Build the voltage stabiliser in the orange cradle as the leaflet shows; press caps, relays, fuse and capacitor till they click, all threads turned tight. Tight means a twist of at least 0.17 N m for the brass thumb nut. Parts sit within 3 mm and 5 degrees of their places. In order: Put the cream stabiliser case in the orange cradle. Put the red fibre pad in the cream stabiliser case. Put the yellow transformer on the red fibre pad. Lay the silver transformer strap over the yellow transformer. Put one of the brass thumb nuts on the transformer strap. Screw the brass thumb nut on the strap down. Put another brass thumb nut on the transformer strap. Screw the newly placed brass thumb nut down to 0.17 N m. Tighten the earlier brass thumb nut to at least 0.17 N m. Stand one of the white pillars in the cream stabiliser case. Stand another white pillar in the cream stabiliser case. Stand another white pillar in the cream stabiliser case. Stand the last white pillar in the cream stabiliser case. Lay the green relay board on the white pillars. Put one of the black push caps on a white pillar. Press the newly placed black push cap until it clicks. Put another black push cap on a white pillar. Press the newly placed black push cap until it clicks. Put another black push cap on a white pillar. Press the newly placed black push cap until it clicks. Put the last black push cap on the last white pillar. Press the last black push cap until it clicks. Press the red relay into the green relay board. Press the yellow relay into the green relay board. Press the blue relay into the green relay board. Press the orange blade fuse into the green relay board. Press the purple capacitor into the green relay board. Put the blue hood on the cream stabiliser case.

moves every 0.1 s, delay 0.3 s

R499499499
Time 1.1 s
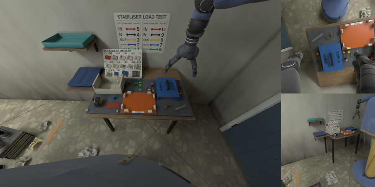C549 R563594376499600500404499526152t500408677i515590678m485590678e637477302 E516549

hold
Re501501502
Re501499504
R498499499e502497505
R498500499e503496506
Re503495507
Re503493507
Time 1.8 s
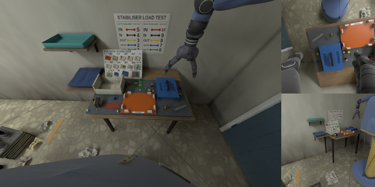C549 R563596376499600500404499527152t500408677i515590678m485590678e637478303 E516549

Re503493508
Re503493508
Re503493508
Re503493508
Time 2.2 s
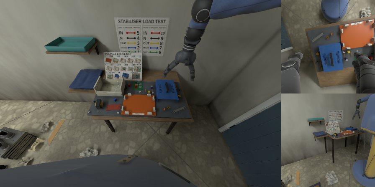C549 R563603376499600500404499527152t500408677i515590678m485590678e638482305 E516549

Re503493507
Re502493507
Re502495506
Re502496505
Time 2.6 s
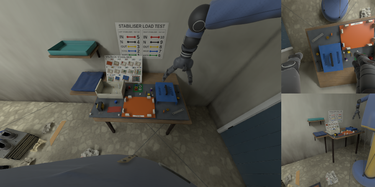C549 R563612376499600500404499527152t500408677i515590678m485590678e638487309 E516549

R499498499e502497504
Re502498503
hold
R498498499
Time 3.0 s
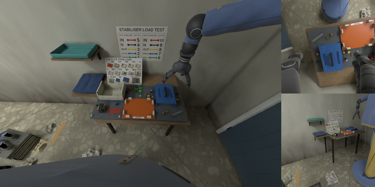C549 R563619376499600500404500527152t500408677i515590678m485590678e638490311 E516549

hold
hold
hold
B500502501
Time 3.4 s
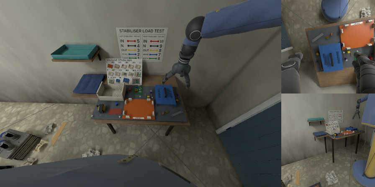C549 R562620376499600500404499527152t500408677i515590678m485590678e639491312 E516549

B499511507
B498524515
B496537523
B495548531
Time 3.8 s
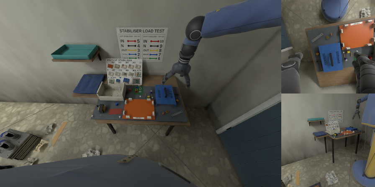C549 R562620376499600500404499527152t500408677i515590678m485590678e639491312 E516549

B494556536
B493561539
B493561539
B493558538
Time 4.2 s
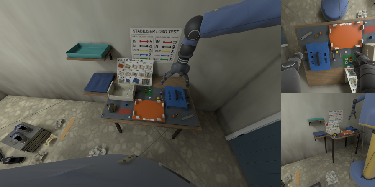C549 R561620376499600500404499526152t500408677i515590678m485590678e641491310 E516549

B494552534
B496542527
B497530519
B498515510
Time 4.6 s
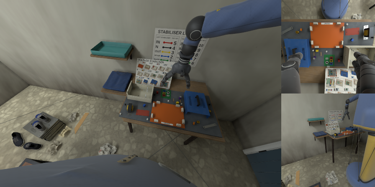C549 R563620376500600500404500527152t500408677i515590678m485590678e643491309 E516549

hold
R503499498
hold
hold
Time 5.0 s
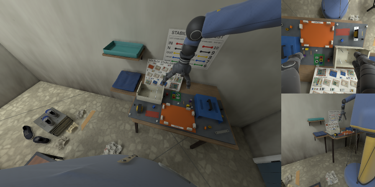C549 R564620375500600500404500527152t500408677i515590678m485590678e641491311 E516549

hold
hold
hold
hold
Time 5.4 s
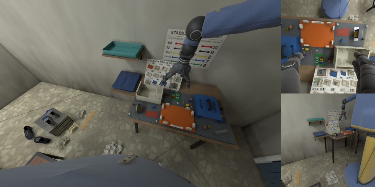C549 R562620376499600500404499527152t500408677i515590678m485590678e638491312 E516549

E496500
E476503
E445506
E413510
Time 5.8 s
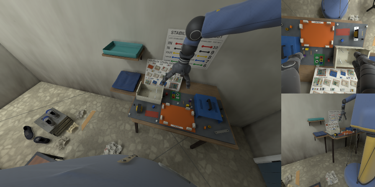C549 R563620376499600500404499527152t500408677i515590678m485590678e639491312 E516549

E395512
E398512
E421509
hold
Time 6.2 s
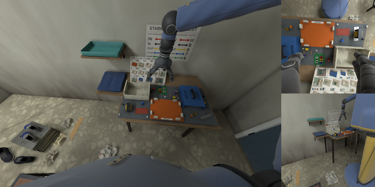C551 R526620387499600500400499503152t500408677i515590678m485590678e615490343 E502550

hold
hold
hold
hold
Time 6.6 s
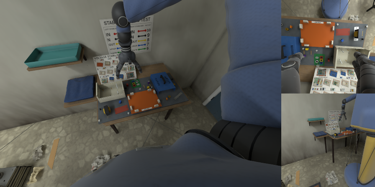C553 R475619388499600500404499471152t500408677i515590678m485590678e574490374 E484553

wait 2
Rt500499499i500502499m500502499
Rt500492496i500508496m500508496
Rt500483489i500518490m500518490
Rt500476483i500524485m500524485
Rt500481484i500520486m500520486
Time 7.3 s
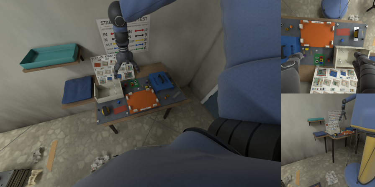C553 R473619388499600500405499470152t500407676i515591678m485591678e572490375 E483553

hold
hold
Ri500502498m500502498
hold
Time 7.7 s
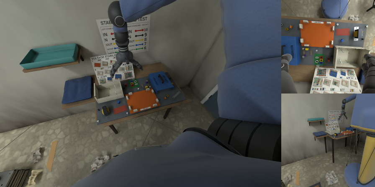C553 R473619388499600500405499470152t500384659i515615663m485615663e572490375 E483553

R493501499500495500500t500505505i500494503m500494503
R482507502500486500500
R469514505500475500500i500494503m500494503
R457519507500464500500t500505504i500495503m500495503e451506507
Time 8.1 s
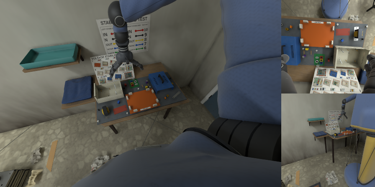C553 R473619388499600500405499469152t500381656i515617661m485617661e572490375 E483553

R450522509501459500500t500502501i500498501m500498501e443505504
R447523509501457500500t500507504i500495503m500495503e441507503
R449523508501457501500t500499500i500501500m500501500e443510501
R449521509501457501500t500504503i500496502m500496502e443510498
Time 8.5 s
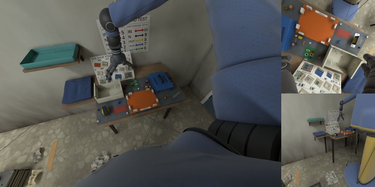C553 R458626391500600499426499433152t500388662i515610665m485610665e558491377 E483553

R451526508501458501500t500510506i500492505m500492505e443513496
R455531508501462501500t500499500i500500501m500500501e450525500
R461539507501467501500t500502501i500498501m500498501e460539506
R471546505501475501500t500495497i500504498m500504498e469544508
